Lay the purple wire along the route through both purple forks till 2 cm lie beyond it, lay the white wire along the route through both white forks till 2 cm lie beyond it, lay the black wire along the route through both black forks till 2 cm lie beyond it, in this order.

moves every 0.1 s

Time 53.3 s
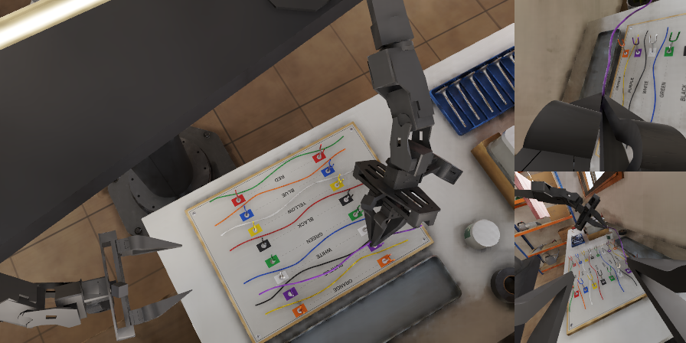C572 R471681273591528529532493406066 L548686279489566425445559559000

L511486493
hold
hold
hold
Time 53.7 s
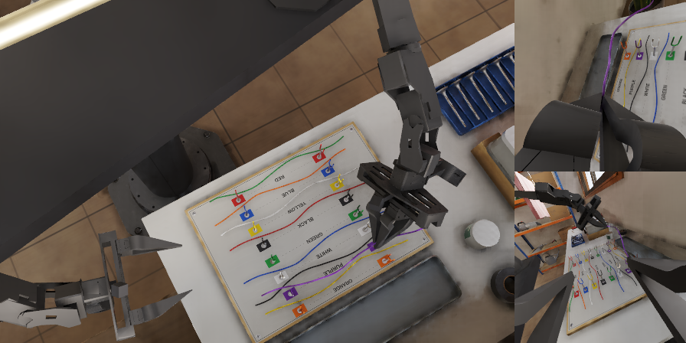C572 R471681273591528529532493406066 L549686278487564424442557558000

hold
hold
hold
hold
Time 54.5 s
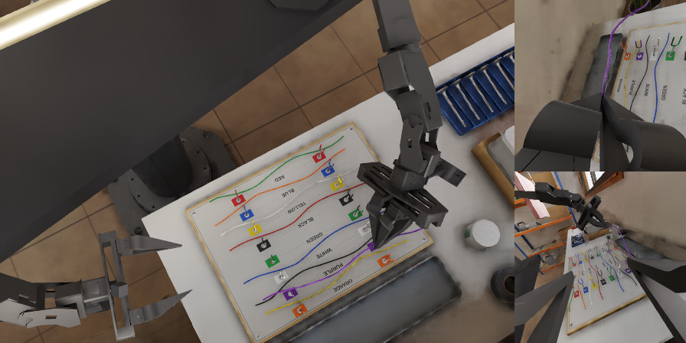C572 R471681273591528529532493406066 L549686278487564424442557558000

L500488495498500500500
L497490495500500500500
L494493495503500501500
L492496495506501501500
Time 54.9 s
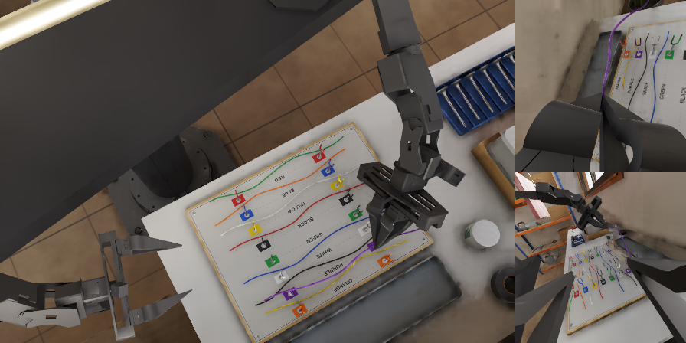C572 R471681273591528529532493406066 L549687278487567427441554560000

L489498494508502501500
L488500494509502501500
L489500494509502501500
L490500494508502501500
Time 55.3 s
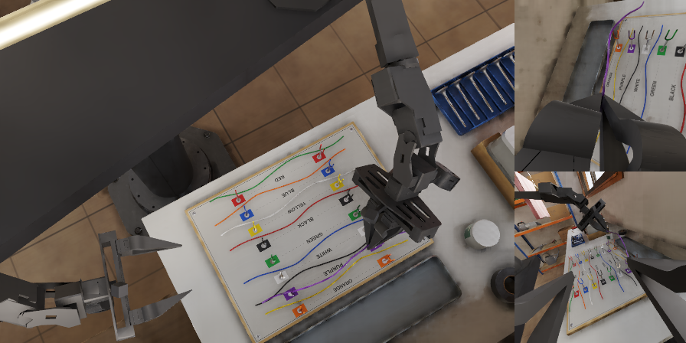C572 R471681273591528529532493406066 L546692278484575436440544567000

L492497494506502501500
L494494495504501500500
L496491495501501500500
hold
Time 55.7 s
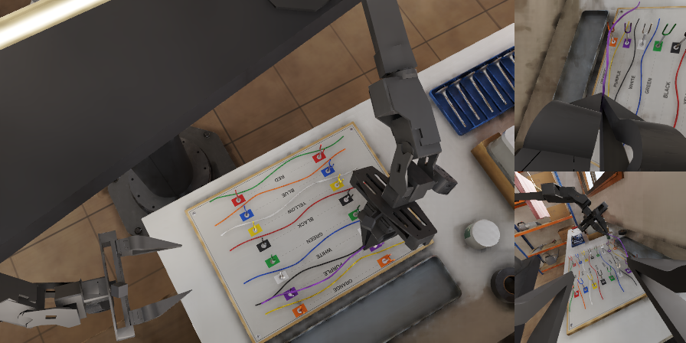C572 R471681273591528529532493406066 L544694278482580442441538571000

hold
hold
hold
hold
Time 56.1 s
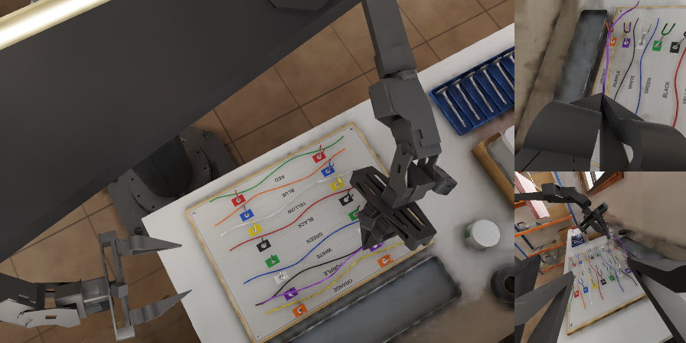C572 R471681273591528529532493406066 L544694278482580443441538571000

hold
L498492495497501498500
L499498496
L499503497498502497500
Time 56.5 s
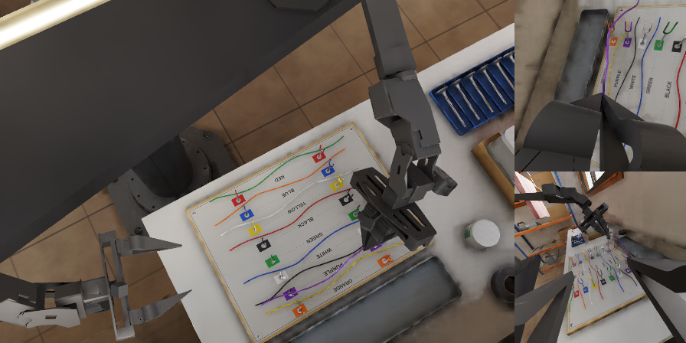C572 R471681273591528529532493406066 L545695278483580442441539571000

L499508498
L498510499500500498500
L497510498500499498500
L497507496500499496500
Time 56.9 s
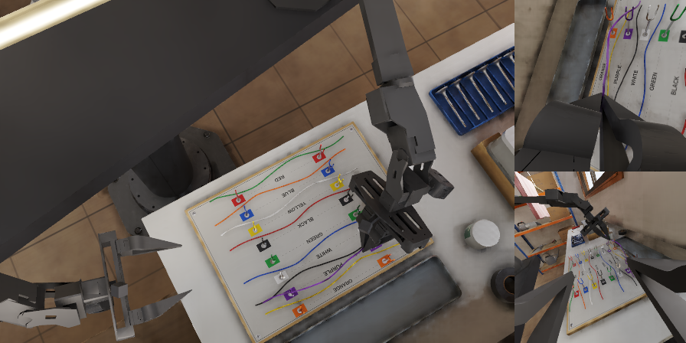C572 R471681273591528529532493406066 L545700278485581443442539571000

L497504493500500494500
L496504493501501492500
L497504492501501491500
L497502492501501491500
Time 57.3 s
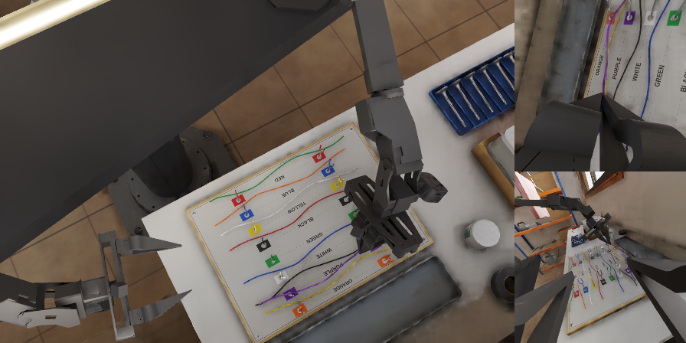C572 R471681273591528529532493406066 L545706278491584447445540573000

L497501492501501492500
L497499493500501493500
L497497493
L498493493498500497500
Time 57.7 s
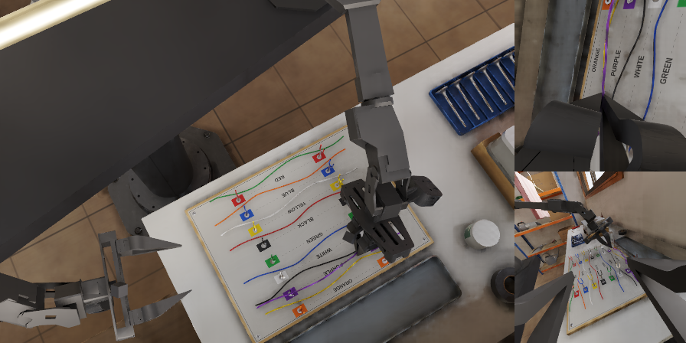C572 R471681273591528529532493406066 L544710278496587451448540575000

hold
hold
hold
L498486493497501499510
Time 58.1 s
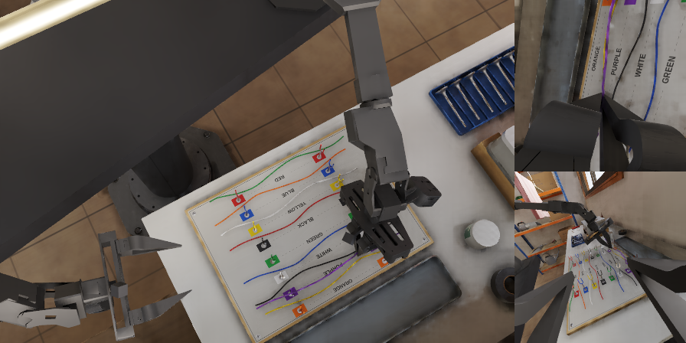C572 R471681273591528529532493406066 L544711278496587451448540575003

hold
hold
hold
hold
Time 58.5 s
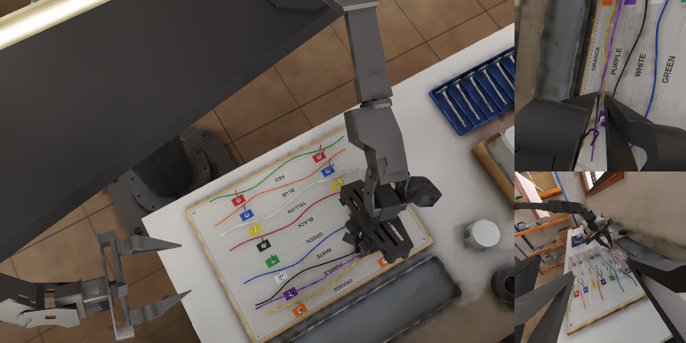C572 R471681273591528529532493406066 L544711278496587451448540575010

hold
hold
hold
L497475494
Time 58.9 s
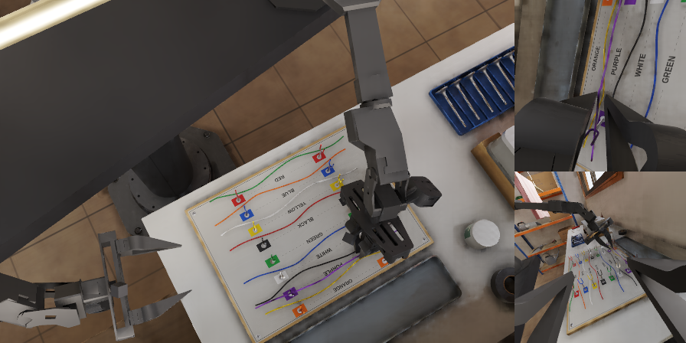C572 R471681273591528529532493406066 L544711278496587451448540575010

L496464495
L493455499500500500500
L490449504502500500500
L483452515504500500500
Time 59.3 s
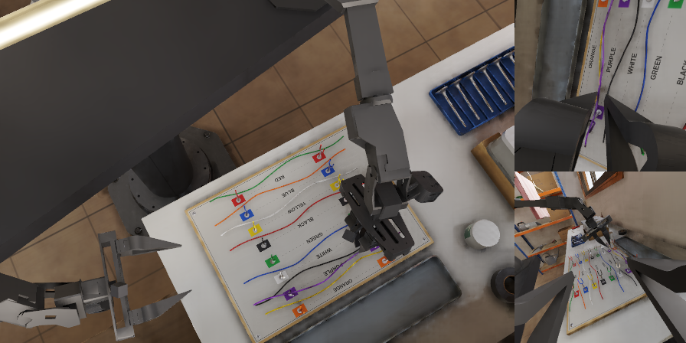C572 R471681273591528529532493406066 L543707280496590457447534578010

L476462528506499500500
L469473541508499500500
L464482550509499500500
L462485553509499500500
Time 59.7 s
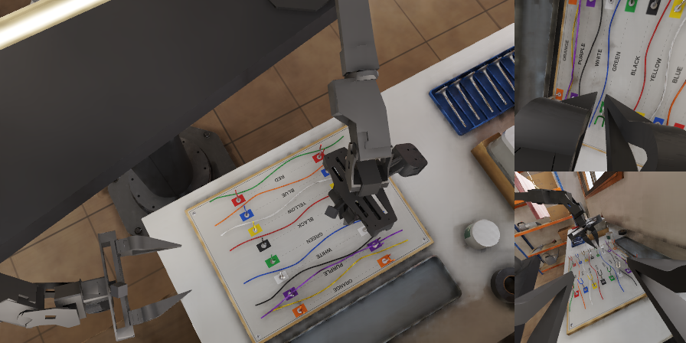C572 R471681273591528529532493406066 L534704293496595469445524580010

L462486553508499500500
L466489548508499500500
L471495541508499500500
L482505526507500502500
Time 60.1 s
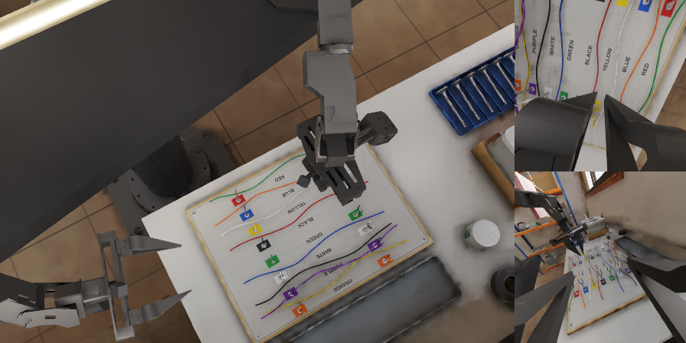C572 R471681273591528529532493406066 L524706309495598481444513582010

L491514511506500503500
L497514501504500503500
L500514498503500502500
L502504494
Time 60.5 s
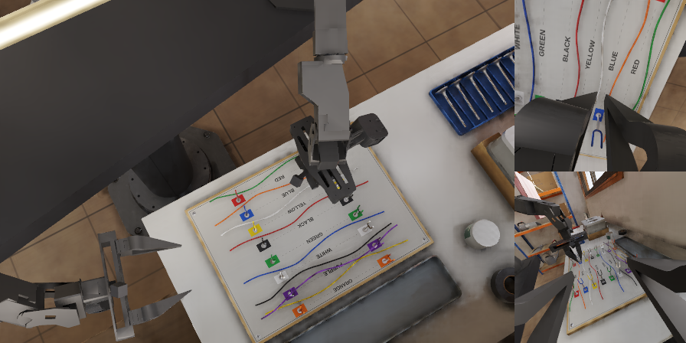C572 R471681273591528529532493406066 L521713312492599488444505583010

L503496493499500501500
hold
hold
L503491493
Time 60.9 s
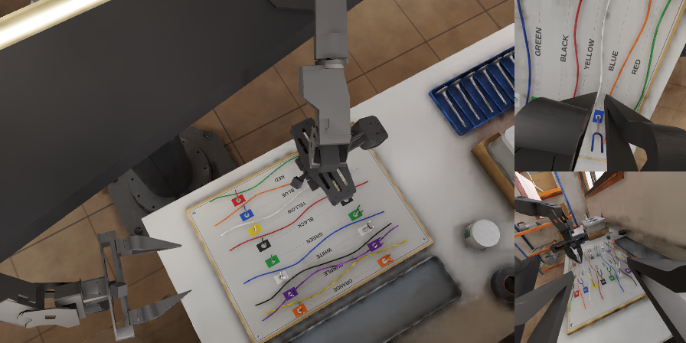C572 R471681273591528529532493406066 L522713312492599490444504583010

hold
hold
hold
hold
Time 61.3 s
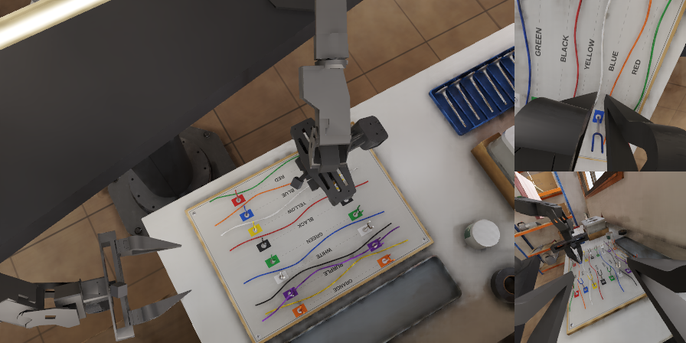C572 R471681273591528529532493406066 L522713312492599490444504583010

hold
hold
L503497495497499500500
L503502497497498500500
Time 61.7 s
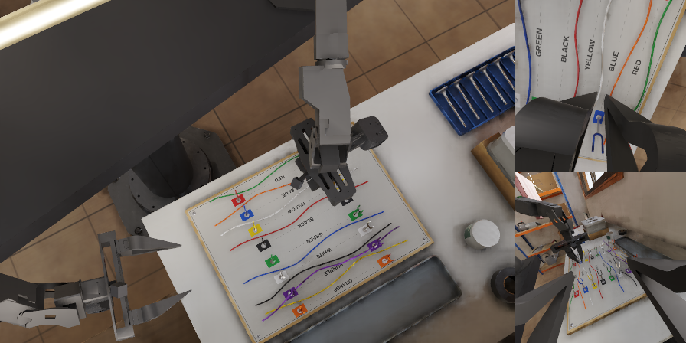C572 R471681273591528529532493406066 L522713311492599489444505583010

L503508498498497500500
L504512500499496500500
L504512499
L503510498
